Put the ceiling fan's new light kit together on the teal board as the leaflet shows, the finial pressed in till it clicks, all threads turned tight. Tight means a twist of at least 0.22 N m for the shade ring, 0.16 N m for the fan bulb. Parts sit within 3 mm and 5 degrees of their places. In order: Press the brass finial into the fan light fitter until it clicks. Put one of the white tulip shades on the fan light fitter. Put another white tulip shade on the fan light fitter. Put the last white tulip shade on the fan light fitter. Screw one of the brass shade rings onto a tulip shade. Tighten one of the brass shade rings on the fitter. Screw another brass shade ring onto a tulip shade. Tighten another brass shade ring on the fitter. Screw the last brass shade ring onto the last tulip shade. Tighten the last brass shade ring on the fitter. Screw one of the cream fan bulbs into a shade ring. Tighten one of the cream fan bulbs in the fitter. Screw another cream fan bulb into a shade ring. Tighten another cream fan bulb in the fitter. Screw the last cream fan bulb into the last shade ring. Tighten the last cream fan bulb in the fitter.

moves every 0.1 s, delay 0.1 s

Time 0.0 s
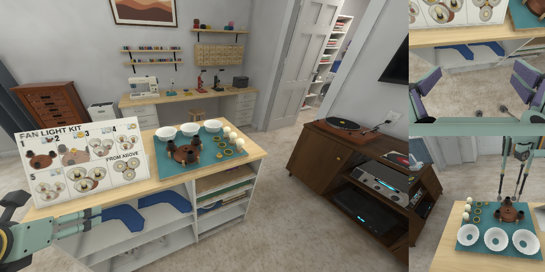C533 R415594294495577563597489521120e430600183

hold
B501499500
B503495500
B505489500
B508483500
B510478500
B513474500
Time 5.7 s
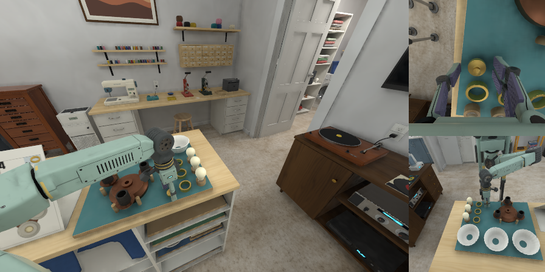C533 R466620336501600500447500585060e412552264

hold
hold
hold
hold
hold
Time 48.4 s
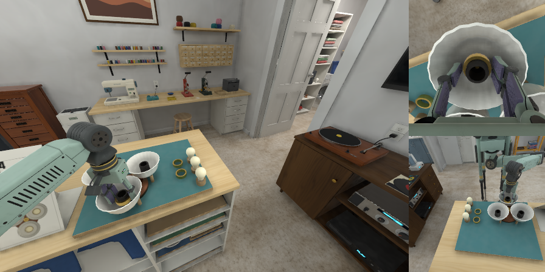C533 R429608322500600500400500491056e406567237

R501499500500444499500
R500499500500445500500
R500500500499444500500
R500500500500445500500
R500500500500444500500
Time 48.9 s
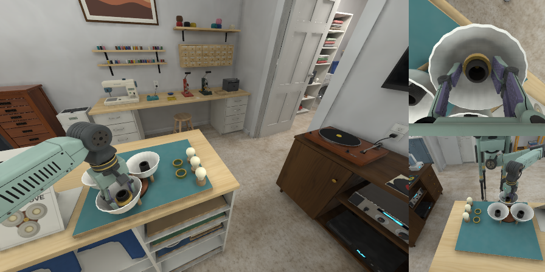C533 R429608323500600500456500410056e409556235

R500499500500444500500e503492499
R500499500500444499500e500500499
R500500500500444499500e499503500
R499500499499444500500
R500500500499445500500e500499500
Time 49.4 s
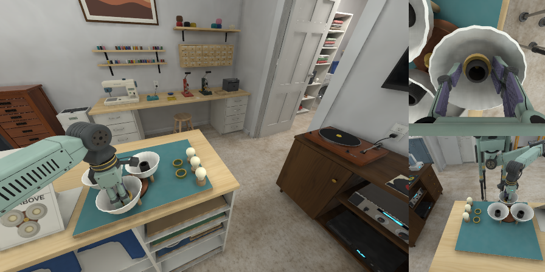C533 R429608323501600500548500412056e410552234

R500499500500444500500e501498500
R500500500500444500500e499504500
R500499500499444500500e500500500
R500500500500444500500e499503501
R500500500499443500500e501497500
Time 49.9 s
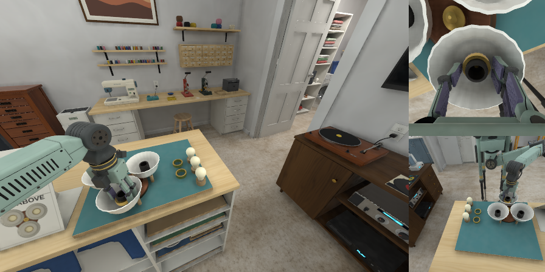C533 R429607322501600500600499496056e411551234

R500500500499445500500e499502501
R500499500500445500500e501498500
R500500500500445500500e499503500
R500500500499447500500e500499500
R500500500500468500500
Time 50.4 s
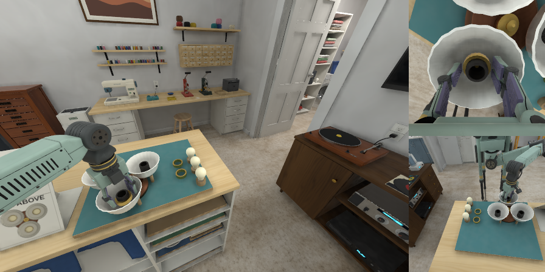C533 R429607322501600500554500584056e411552234

R500499500500489500500
R500500500
R500500500500500500487
R500500500
hold
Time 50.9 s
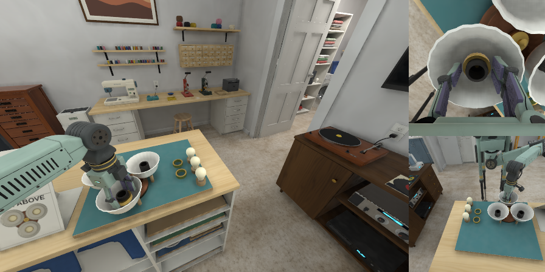C533 R429607322501600500516500599055e411551234

hold
hold
hold
R500500501500500500490
hold
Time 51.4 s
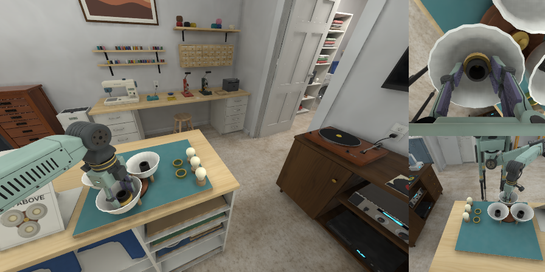C533 R429607322501600500517500599050e411551234

R500500500500504500500
R500500500500523500500
R500500501500543500500
R500500501501553500500
R500500501501555500500
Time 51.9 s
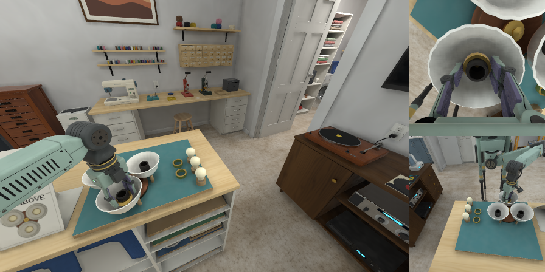C533 R429607322501600500548500588049e410554234

R500500501501555500500
R500500501501556500500e497511502
R500500501501556500500e499505501
R500500500501555499500e499505500
R501500500501555499500e500500498
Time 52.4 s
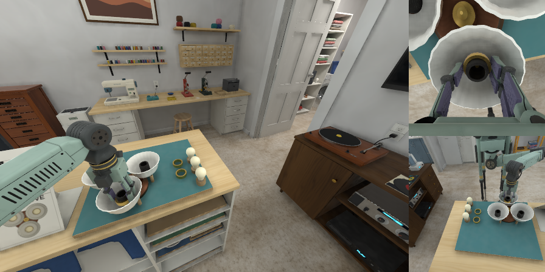C533 R429607322500600500600500503049e407561236

R501500500501556499500
R501500500500555500500e500499500
R501500500500556500500e500499500
R501500500500556500500e499503501
R501500500500555500500e500500500
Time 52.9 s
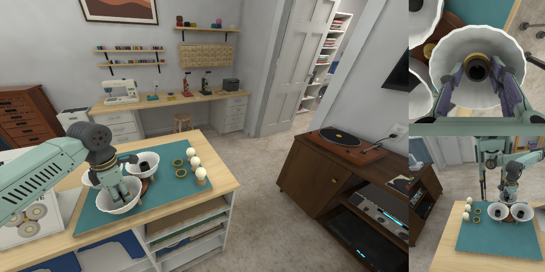C533 R429608322500600500555500416049e407562236

R501500500500556499500e500501501
R500500500501555499500e501497498
R500500499501555500500
R500500499501555500500e500501499
R500500500501555500500e501498498
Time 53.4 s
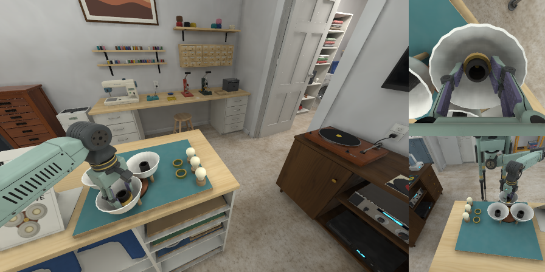C533 R429608323501600500465500406049e407562236

R500500500501554500500
R500500500501556499500
R500500500501552499500
R500500500501532499500
R500500500500512499500
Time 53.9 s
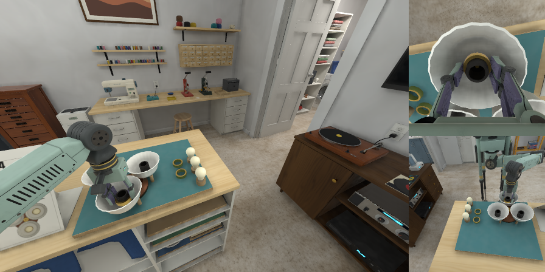C533 R429607322500600500401500489049e406566237

hold
hold
R500500500500500499510
R500500500500500499507
hold
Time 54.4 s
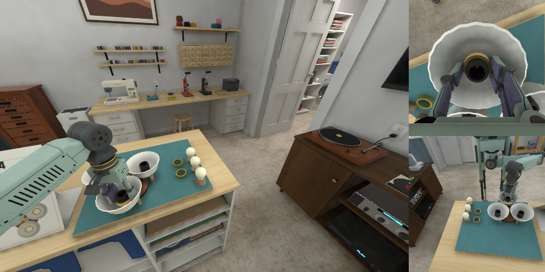C533 R429608323500600500400500500052e406568238

hold
R500500500500496500500
R500500500500477500500
R500500500500456500500e504482494
R500500500500445500500
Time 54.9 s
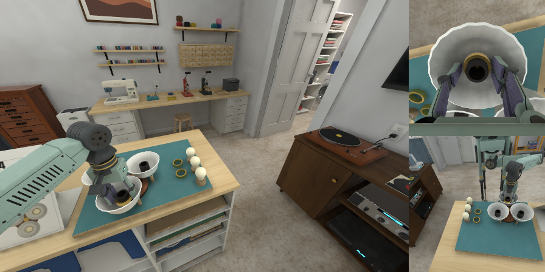C533 R429608323501600500401501486056e406567237

R500500499500444500500
R500500500500445500500
R500500500499444500500
R500500500500445499500
R500500500500444499500
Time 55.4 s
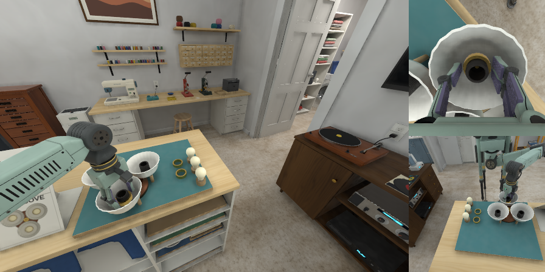C533 R429608323500600500461500408056e409556235

R500499500500444500500e503492499
R500499500499444500500e501497500
R500500500500444500500e499503500
R499500500500444500500e500501500
R500500500500445500500e499503500
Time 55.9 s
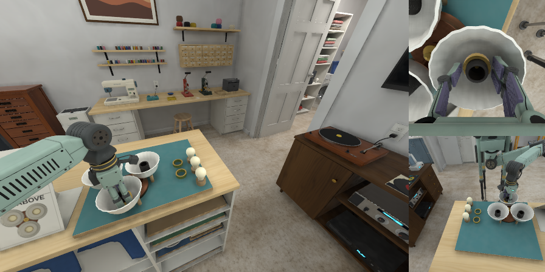C533 R429608323501600500568500427056e411552234

R500500500499444500500
R500501500499445500500e500500500
R500500500500445500500e500500499
R500500500500444500500e498504500
R500500499499444500500e501497500
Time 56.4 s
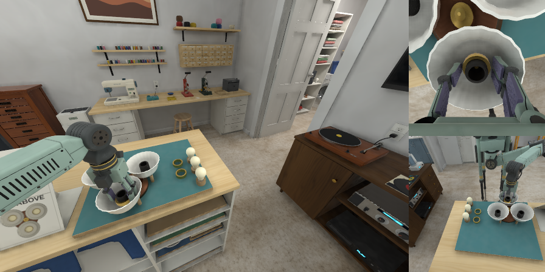C533 R429608323501600500599499512056e411551234

R500500500500443500500e499503500
R500500500500444500500e501499500
R500500500500445500500e499503501
R500500500499449500500e500499501
R500500500500468500500
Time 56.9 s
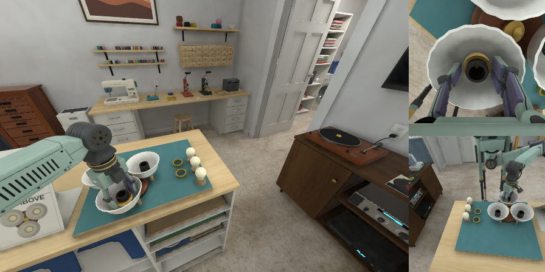C533 R429608322500600500539500592056e410552234

R500500500500488500500
hold
R500500500500500500487
R500500500
hold
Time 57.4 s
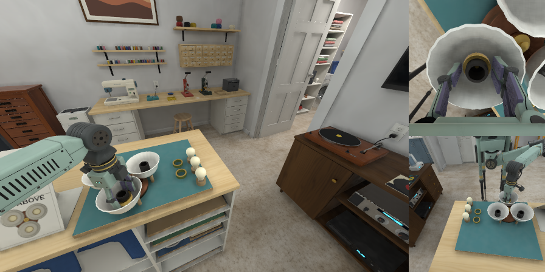C533 R429608322500600500511500599055e411551234

hold
hold
hold
hold
R500500500500500500490
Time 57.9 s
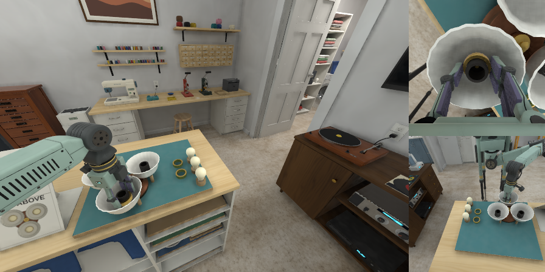C533 R429608322500600500512500599050e411551234

R500500500500504500500
R500500500500523500500
R500500500500543500500
R500500500500553500500
R500500500500555500500
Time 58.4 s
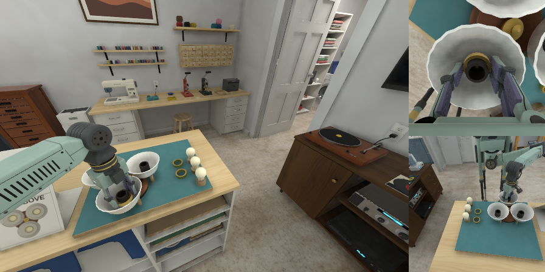C533 R429608322500600500544500590049e410554234

R500500501501555500500
R500500501501555500500e497511502
R500500501500555500500e499503501
R500500500500555499500
R500500500501556499500e500501500
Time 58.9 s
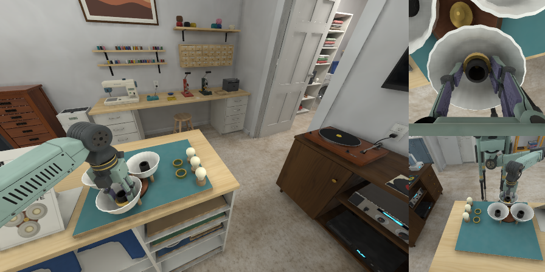C533 R429608322500600500600500498049e407561236

R501500500501555500500
R501500500500555500500e500499500
R500500500500554500500e501497500
R500500500500555500500e500500500
R500500500500555500500e501497500
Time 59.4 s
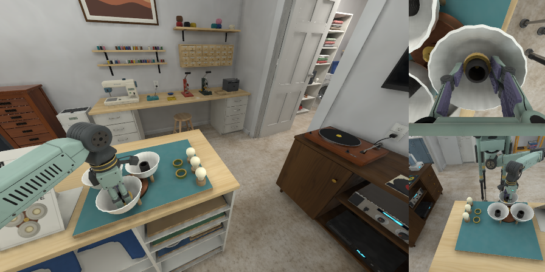C533 R429608322500600500559500419049e407562236

R501500500501555500500
R501500500501554500500e500501500
R500500500500556500500e500498499
R500500500500555500500e500500501
R500500500501555500500e501498499
